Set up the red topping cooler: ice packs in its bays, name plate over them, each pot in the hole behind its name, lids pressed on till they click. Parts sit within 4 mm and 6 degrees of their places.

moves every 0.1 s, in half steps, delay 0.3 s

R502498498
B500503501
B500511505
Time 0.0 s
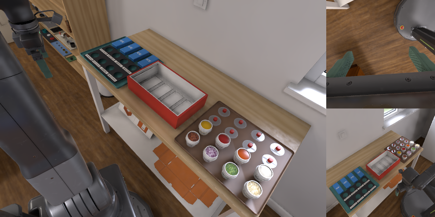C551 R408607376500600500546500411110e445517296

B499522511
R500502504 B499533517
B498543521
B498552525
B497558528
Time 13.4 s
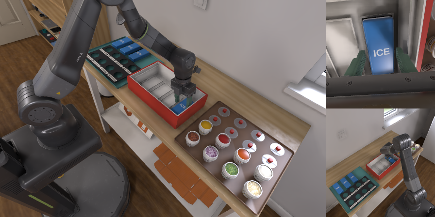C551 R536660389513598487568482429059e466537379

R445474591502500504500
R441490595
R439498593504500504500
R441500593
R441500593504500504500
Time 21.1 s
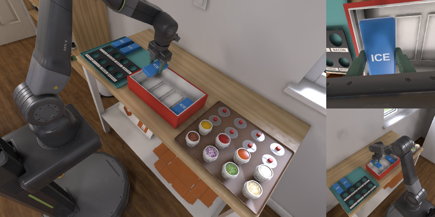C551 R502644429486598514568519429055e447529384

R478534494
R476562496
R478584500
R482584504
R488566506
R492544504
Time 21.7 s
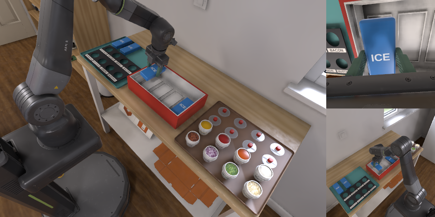C551 R498654429486598514568519429055e450532389

R494526502500500498510
R496512500500500498504
hold
hold
hold
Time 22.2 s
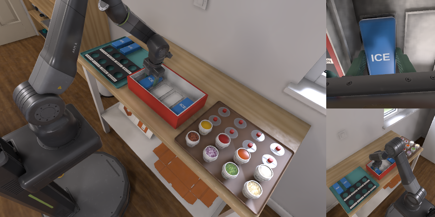C551 R496669430487598513568519429055e454537394

hold
R502480496
R504456494
R502426494
R500406500498500498500
R490404518494500496500
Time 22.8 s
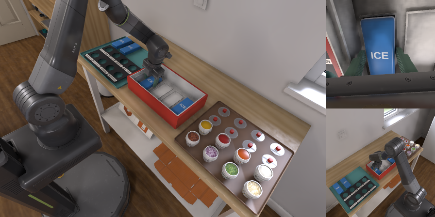C551 R496666430487598514568519429059e452535392

R478418540494500494510
R465450568494500494500
R455478587
R451498597496500498500
R451506595496500496500
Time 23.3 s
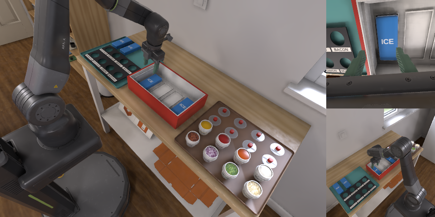C551 R494644435491599511569514429059e440528387

R451510595
R451508595498500498500
R451508595498500496500
R451510595498500496500
R451508595498500496500
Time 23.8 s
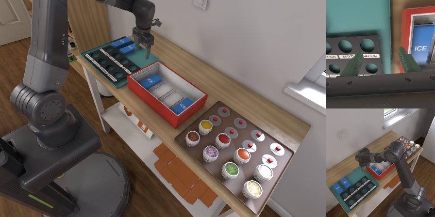C551 R481644461493600506569509428069e435533401

R451508595498500496500
R451510593498500498500
R453512593498500498500
R455518593498500498500
R457524585498500496500
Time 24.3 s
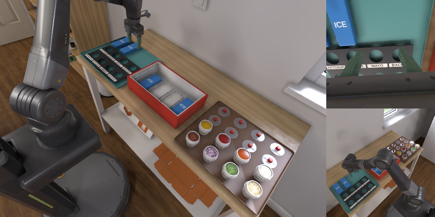C551 R468647487497600503569504428069e429543417

R471532556498500496500
R486534526
R496520506
hold
hold
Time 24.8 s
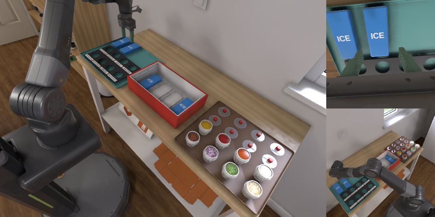C551 R458654508500600500569500428069e425557431

R500498496500500500500
R502502498
R504516502
R508532506
R512554508
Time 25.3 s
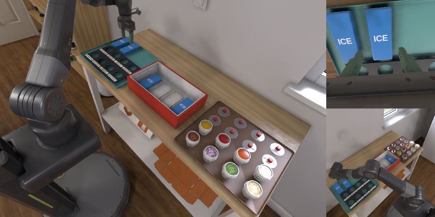C551 R457656508500600500569500428069e425557431

R514568508
R508558504
R504534500
R500512498
R500504496
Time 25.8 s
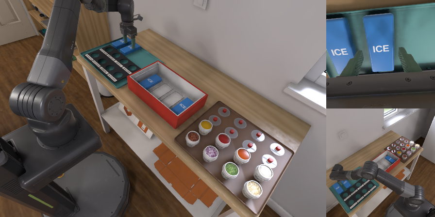C551 R460669511500600499569500428069e427566437

hold
R500498498500500500478
hold
hold
hold
hold
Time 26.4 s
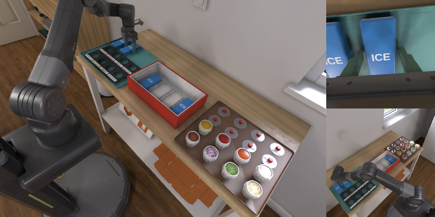C551 R460672511500600500569500428069e427567438

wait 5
R500498496
hold
R502498496
hold
hold
R500478496
R502454494
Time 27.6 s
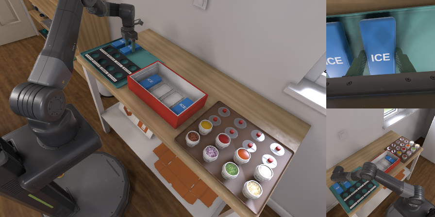C551 R460672511500600500569500428055e427567438

R510428480
R524418460
R539430436
R549452417
R555470407
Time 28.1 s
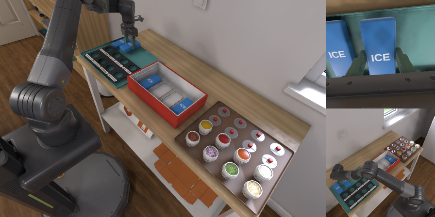C551 R462661508500600500569500428055e428558432

R557478405
R557482403
R557482403
R557482403
R557482405
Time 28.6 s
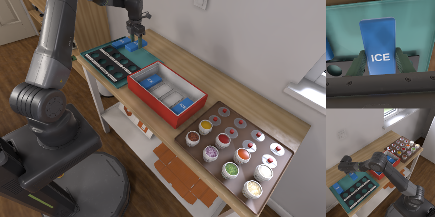C551 R476652486500600500569500428055e434544417

R557482405
R557482405
R557482403
R557482403
R557482405
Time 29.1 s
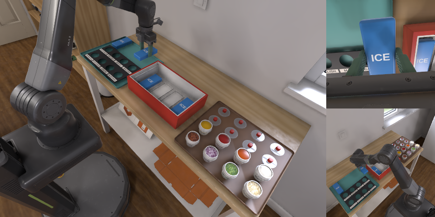C551 R491647461500600500569500428055e440536403

R555484405
R555482405
R557484405
R557484405
R557486405
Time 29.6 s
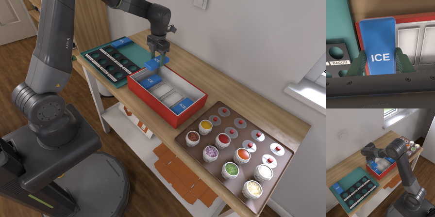C551 R507643435499600500569500428055e446531389

R555490405
R553500411
R535514440
R518526470
R504520490
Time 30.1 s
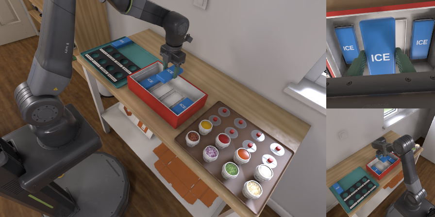C551 R522641410499600500569501428055e453530379

hold
hold
hold
hold
hold
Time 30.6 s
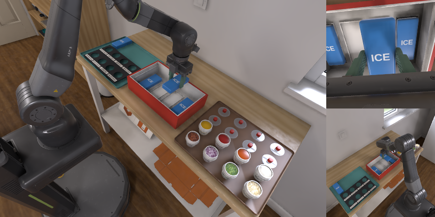C551 R526645404500600500569500428055e456531378

R496498502
hold
hold
hold
R492514494
R486536488
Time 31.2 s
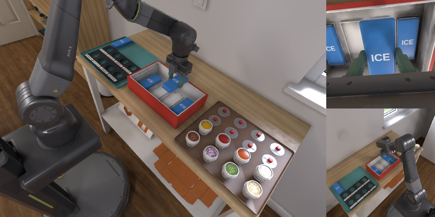C551 R526645404500600500569500428055e456531379

R484566486
R486586488
R492584494
R496566498
R498544498
R498528498500500498510
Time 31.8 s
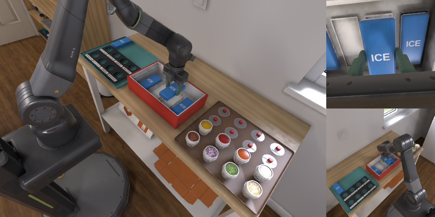C551 R523661402499600500569500428055e463537383

R498512498500500500508
R498502500
hold
hold
hold
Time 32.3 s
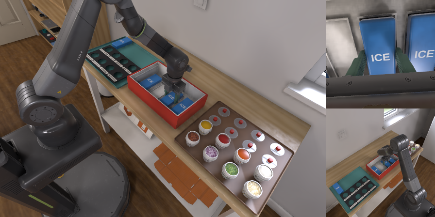C551 R523670401500600500569500428063e466540385

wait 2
R498478500
R498454500
R494424506
R486408516500500500506
R467422544
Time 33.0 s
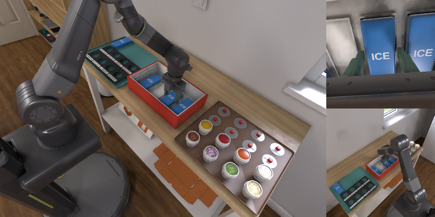C551 R523666402499600500569500428063e464538383

R449452573
R441478589500500500500
R439490593
R437496593
R435498593
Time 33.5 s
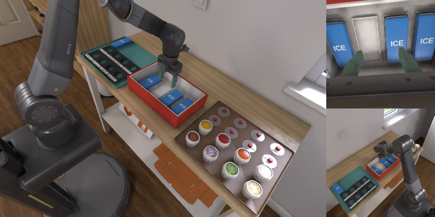C551 R514649416500600500569500428069e451531384

R437498591
R437498591
R437498591
R437500593
R437500591
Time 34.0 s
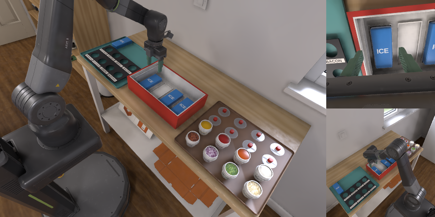C551 R497649441500600499569500428069e442532395

R437498591
R439498591
R439498591
R439500591
R437500591
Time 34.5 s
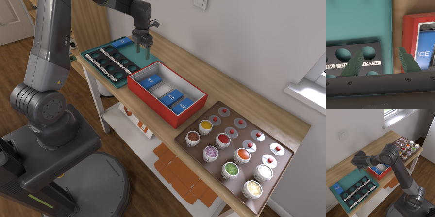C551 R481649466500600499569500428069e435536407

R437500591
R439498591
R439498591
R439498591
R439498591
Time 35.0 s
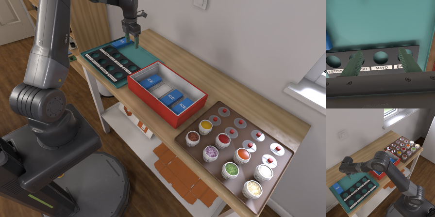C551 R464649491500600499569500428069e427545420

R439500591
R439508589
R443516583
R461526556
R482530526
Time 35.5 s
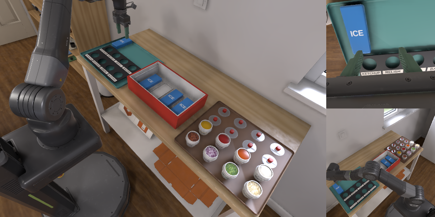C551 R447650516500600499569500428069e419559434

R494520506
hold
hold
hold
hold
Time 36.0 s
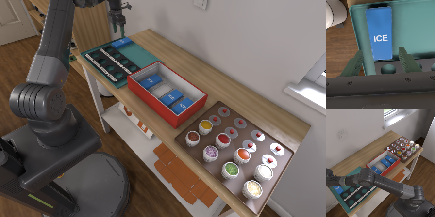C551 R442656525500600500569500428069e416568440

hold
R502496496
R504496494
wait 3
R504514502
R508534506
